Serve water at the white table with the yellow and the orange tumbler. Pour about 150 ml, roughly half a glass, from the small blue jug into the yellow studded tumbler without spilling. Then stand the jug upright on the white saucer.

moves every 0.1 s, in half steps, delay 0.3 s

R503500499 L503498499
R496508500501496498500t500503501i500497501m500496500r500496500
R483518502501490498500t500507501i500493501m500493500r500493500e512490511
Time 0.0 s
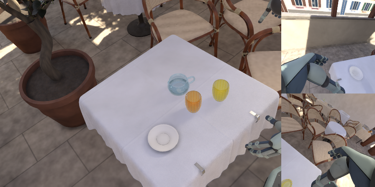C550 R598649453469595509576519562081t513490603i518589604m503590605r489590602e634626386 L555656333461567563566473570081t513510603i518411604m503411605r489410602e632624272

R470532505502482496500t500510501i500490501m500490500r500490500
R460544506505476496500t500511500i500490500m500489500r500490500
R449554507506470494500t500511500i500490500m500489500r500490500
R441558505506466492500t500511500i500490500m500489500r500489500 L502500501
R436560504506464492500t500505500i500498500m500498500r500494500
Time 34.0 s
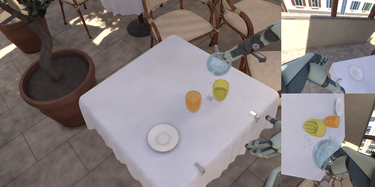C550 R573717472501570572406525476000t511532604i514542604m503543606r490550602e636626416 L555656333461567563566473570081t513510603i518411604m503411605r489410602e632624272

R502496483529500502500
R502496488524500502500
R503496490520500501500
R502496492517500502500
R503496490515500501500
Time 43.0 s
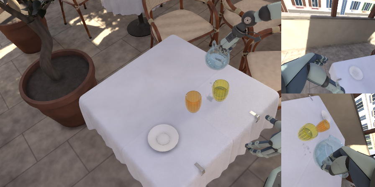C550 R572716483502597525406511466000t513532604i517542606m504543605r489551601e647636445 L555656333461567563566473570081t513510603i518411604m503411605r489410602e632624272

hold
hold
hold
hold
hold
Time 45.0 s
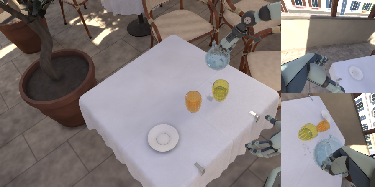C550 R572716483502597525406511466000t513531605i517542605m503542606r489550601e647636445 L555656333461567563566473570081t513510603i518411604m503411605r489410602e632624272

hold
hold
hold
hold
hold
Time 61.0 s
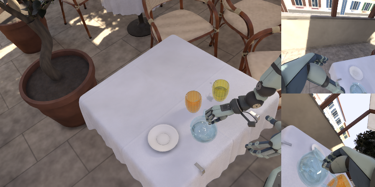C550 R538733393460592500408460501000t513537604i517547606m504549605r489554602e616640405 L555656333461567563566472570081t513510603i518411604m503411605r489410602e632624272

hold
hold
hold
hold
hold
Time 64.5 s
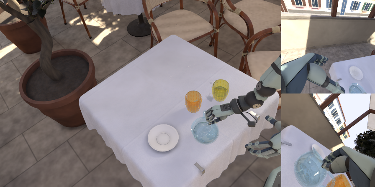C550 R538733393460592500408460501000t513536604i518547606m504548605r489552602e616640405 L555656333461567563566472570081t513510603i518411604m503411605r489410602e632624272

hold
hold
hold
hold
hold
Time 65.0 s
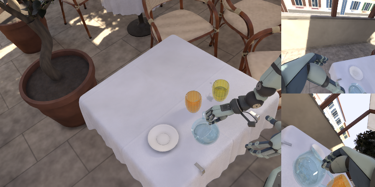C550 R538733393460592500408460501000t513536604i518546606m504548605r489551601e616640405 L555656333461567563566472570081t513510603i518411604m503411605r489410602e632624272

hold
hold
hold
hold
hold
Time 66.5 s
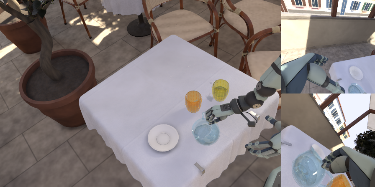C550 R538733393460592500408460501000t513536604i519546606m504548605r489551601e616640405 L555656333461567563566472570081t513510603i518411604m503411605r489410602e632624272

Rt503514494m499496498r500499500
hold
hold
hold
hold
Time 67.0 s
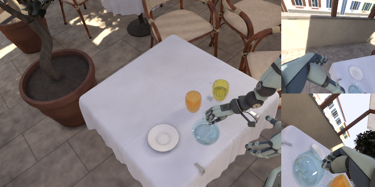C550 R538733393460592500408460501000t513536604i519546606m503548604r489551601e616640405 L555656333461567563566472570081t513510603i518411604m503411605r489410602e632624272

hold
hold
Ri498488494m501497499r500499500
hold
hold
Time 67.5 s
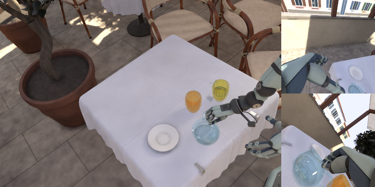C550 R538733393460592500408460501000t514536604i519546606m503547604r490550601e616640405 L555656333461567563566472570081t513510603i518411604m503411605r489410602e632624272

hold
Rt501513495r500499500
hold
hold
hold
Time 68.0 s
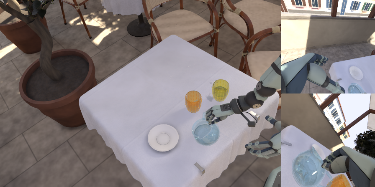C550 R538733393460592500408460501000t513536604i517547605m504547604r490549601e616640405 L555656333461567563566472570081t513510603i518411604m503411605r489410602e632624272

hold
Ri500495498
R502500501t503512495i500494498
Rt503513494i500493497r500499500
Rt503512495i500492497
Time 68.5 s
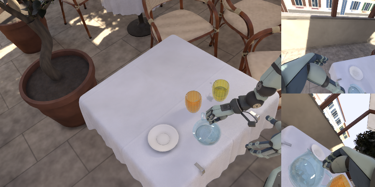C550 R538733393460591500409460501000t511538603i517544604m504546604r490549601e616640405 L555656333461567563566472570081t513510603i518411604m503411605r489410602e632624272

Rt502506498i500495498m500501500r500500501
Rt502502499i500497499
hold
R508500502501500498500r500499500
R515502501502500496500t502505498r500498499
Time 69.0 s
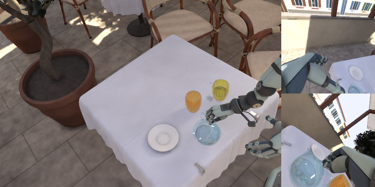C550 R538733393460591500409460501000t511539603i518545605m504547604r489548602e616640405 L555656333461567563566472570081t513510603i518411604m503411605r489410602e632624272

R524504502501500494500t502506498i500495498
R529508502499500493500t502507497m500499500
R532514504498500490500t502508497i499494498
R534520505499500488500t502509497i499494498m500498500
R531522505501500489500t502510496i499493497
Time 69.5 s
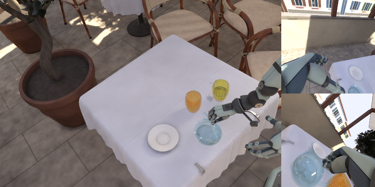C550 R541734393463593501407463501000t512539603i518545605m504547604r489547602e617639405 L555656333461567563566472570081t513510603i518411604m503411605r489410602e632624272

R527524505500500491500t503511496m500498499
R521522502499500493500t503512495i499492497r500499500
R517516502499500493500i499492497m500498499
R512510502
R511506501t503512495m500497499r500499500
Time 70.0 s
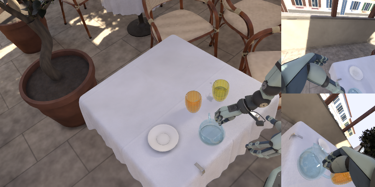C550 R549739394471596500404471501000t511540603i518544605m504546604r489547601e617639406 L555656333461567563566472570081t513510603i518411604m503411605r489410602e632624272

R507506499501500498500
Ri499491496
Rr500499500
R500500500500500500500
hold
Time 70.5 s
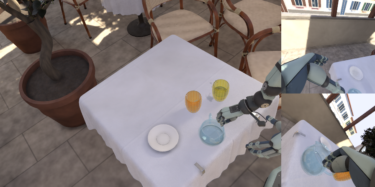C550 R551741395473596501404473501000t511541603i517545605m503546604r489545601e617639406 L555656333461567563566473570081t513510603i518411604m503411605r489410602e632624272

Rr500499500
hold
hold
R503492490499500493500t504511495
R502486479498500487500t503503498i500498499m500502500r500504501
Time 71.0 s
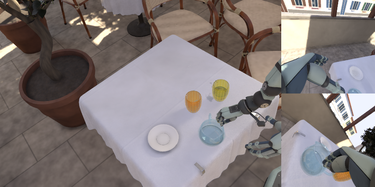C550 R551741395473596501404473501000t510541603i517544605m503546604r489544602e617639406 L555656333461567563566472570081t513510603i518411604m503411605r489410602e632624272

R501488482498500490500t502486501i501511501m500511501r500513501
R500496491500500496500t502477502i501516501m500514501r500517501
R501516498500500491500t501477502i500513501m500513501r500512500
R500534500500500487500t500497501i500499500m500496500r500498500
R502544501500500487500t500501500i500497499m500496500r500497500
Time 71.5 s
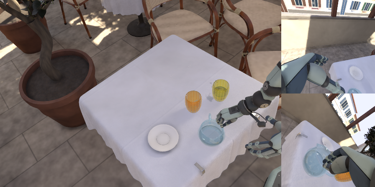C550 R551739391480598500402480501012t512530604i518553606m503556605r489555603e618637404 L555656333461567563566472570081t513510603i518411604m503411605r489410602e632624272

R506542501499500488500t500501500i500500499m500499500r500500499
R511534501t500497500i500504500r500503499
R513522500
R509510500
hold
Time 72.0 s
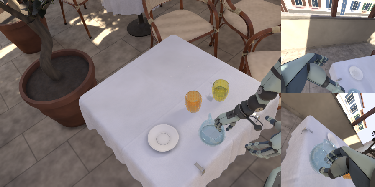C550 R552749392490599500401490501023t512522605i518557605m503557606r489558602e613643404 L555656333461567563566472570081t513510603i518411604m503411605r489410602e632624272

hold
Rt501504500i500497500m500497500r500499500
Rt501507500i500494500m500494500r500496500
Ri500494500
Rt500506500i500493500m500494500r500501500
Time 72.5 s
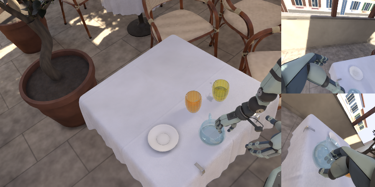C550 R553751392490599500401490501024t512521605i518558606m503558606r489559602e612644404 L555656333461567563566472570081t513510603i518411604m503411605r489410602e632624272

Rt500505500i500493500m500494500r500502500
Rt500505500i500493500m500494500
Rt500506499i500499499m500494499
Rt500501499m500494499
Rt501506498i499495498m500499499
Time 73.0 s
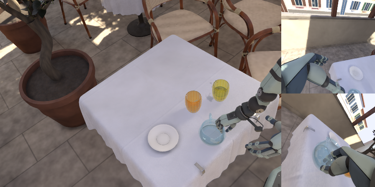C550 R553751392490599500401490501007t513529605i518549606m503548606r489559602e612644404 L555656333461567563566472570081t513510603i518411604m503411605r489410602e632624272

Rt501510496i499492498m501498498r500499500
Rt501508498i500494499
Rt501509497
hold
R503494499t501510497
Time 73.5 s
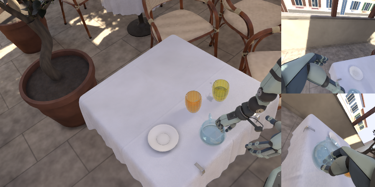C550 R553751392490599500401490501002t512531604i517545605m504546605r489558602e612644404 L555656333461567563566472570081t513510603i518411604m503411605r489410602e632624272

R503488499
R502480501
R500472500
R500464500t502510497i499496499r500499500
R503462499t502511497i499495499m500497499
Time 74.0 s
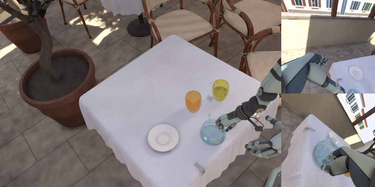C550 R553750392490600500401490501002t512531604i518545605m504546605r489558602e613643404 L555656333461567563566472570081t513510603i518411604m503411605r489410602e632624272

R502464501t502512496i499494498
R502470501r500499500
R502480501t502512496m500495498
R502486501r500499500
hold
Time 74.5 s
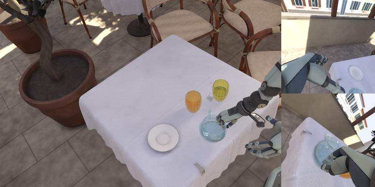C550 R553742392490599500401490501001t513532605i517544605m504546605r489557602e618638404 L555656333461567563566472570081t513510603i518411604m503411605r489410602e632624272

hold
R501498498
hold
hold
hold
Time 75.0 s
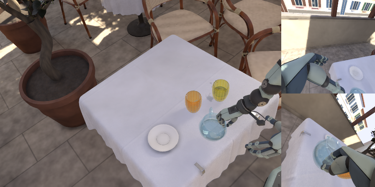C550 R553740392490599500401490501000t513531605i517544605m503545605r490556602e619636404 L555656333461567563566472570081t513510603i518411604m503411605r489410602e632624272

R491496500
R477496501499502502500
R461496502497504501500
R445496500497506501500
R427492501496506500500
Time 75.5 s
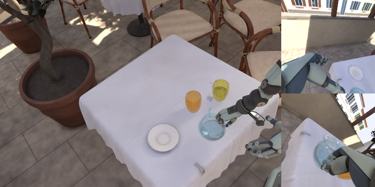C550 R551739391490599500401490501000t513532605i517544605m503545605r490556602e619636404 L555656333461567563566472570081t513510603i518411604m503411605r489410602e632624272

R415492502496506500500
R409494501496508500500
R409496501496508500500
R407498500496508500500
R410502499495508502500
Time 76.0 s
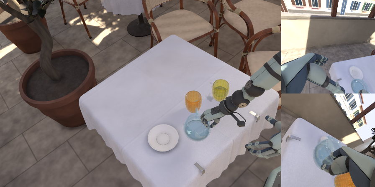C550 R531739392491600497401491508000t513532605i517544605m503545605r490556602e611645403 L555656333461567563566472570081t513510603i518411604m503411605r489410602e632624272

R416504500495506502500
R422504501497504501500
R436504502
R447506501
R461506502500502504500
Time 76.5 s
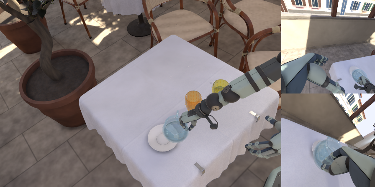C550 R508740392492599493401493514000t513532605i517544605m503545605r490556602e601664400 L555656333461567563566472570081t513510603i518411604m503411605r489410602e632624272

R474506502
R488500501
hold
hold
R504496502
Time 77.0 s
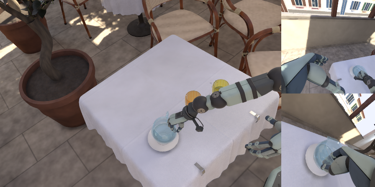C550 R498742392492599494401493514000t513532605i517544605m503545605r490556602e597680397 L555656333461567563566472570081t513510603i518411604m503411605r489410602e632624272

Rt501512495i500495498m500498498r500499500
R504498502
R503502499497500501500
R505508496496500500500
R507514495492500498500
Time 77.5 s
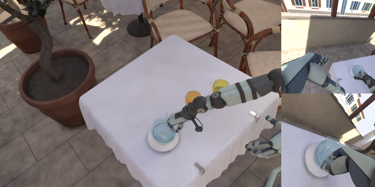C550 R497742392491599494401492514000t513532604i517544605m503546605r490555602e597680397 L555656333461567563566472570081t513510603i518411604m503411605r489410602e632624272

R508518493492500498500
R507518495494500499500
R506516497
R504510500
R504508502
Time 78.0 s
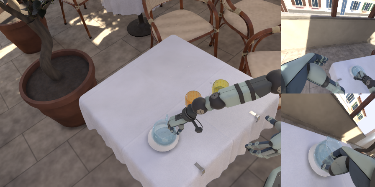C550 R498747391493599488401495515000t513532604i517544605m503546604r490555602e597683398 L555656333461567563566472570081t513510603i518411604m503411605r489410602e632624272

R504508502
R504506500t500511496m500496499r500499500
hold
hold
hold
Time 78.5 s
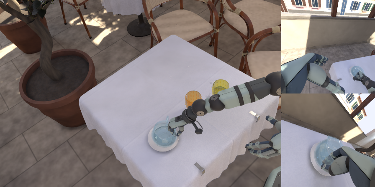C550 R498749391493599488401494515000t513533604i517544605m503546604r490555602e597685398 L555656333461567563566472570081t513510603i518411604m503411605r489410602e632624272

R504502500t500508498m500497499
Rt500503500i500498500m500499500
Rt500499500i500501500m500501500
Rr500501500
Ri500501499r500502500
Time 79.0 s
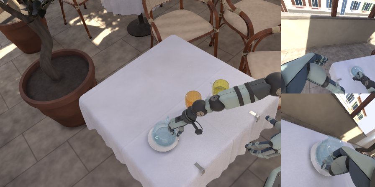C550 R498749391493599488401494515000t513532604i517544605m503546605r490554602e597686398 L555656333461567563566472570081t513510603i518411604m503411605r489410602e632624272

Rt500499500i500501500m500501500r500502500
Rt500497500i500503500m500503500r500504500
Rt500493500i500509500m500508499r500507500
Rt500489500i500514500m501512499r500510500
Rt500487500i500517499m501515499r500511500
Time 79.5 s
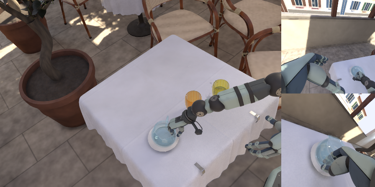C550 R498750391493599488401495515005t513530604i517547605m503549605r490557602e597686398 L555656333461567563566472570081t513510603i518411604m503411605r489410602e632624272

Ri500513499m501509500
Rt500495500i500504500m500503500r500506500
Rt500497500i500499501m500500501
R502496501t500495500i500501501m500503501r500505500
Rt500492500i500505500m500507500r500507500
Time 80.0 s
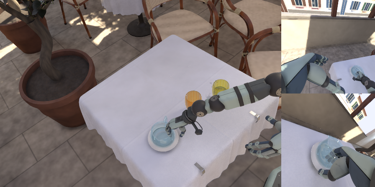C550 R498750391493599488401495515036t513517604i517566604m504564604r490569602e597686398 L555656333461567563566472570081t513510603i518411604m503411605r489410602e632624272

R500498500t500490500i500509500m500509500r500509500
R499496502r500505500
R502486501r500501500
R504470502i500501500
R504448502r500498500
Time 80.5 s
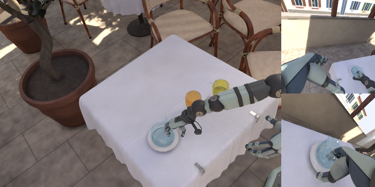C550 R497749391493599488401495515054t512506604i517573605m504573605r489580602e597689397 L555656333461567563566472570081t513510603i518411604m503411605r489410602e632624272

R506432501r500497500
R518414501r500497500
R533406502t500499500i500501500m500501500
R554410504501500498500t500496500i500504500m500505500r500503500
R572424505i500504500r500503500
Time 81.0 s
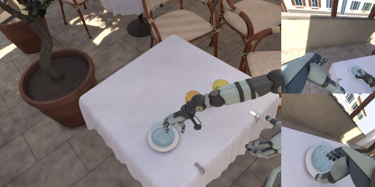C550 R498736391493599488401495515056t513505604i517574605m504574605r490577602e598677398 L555656333461567563566472570081t513510603i518411604m503411605r489410602e632624272

R577438505r500501500
R572452505
R559466504
R542476502
R522486501
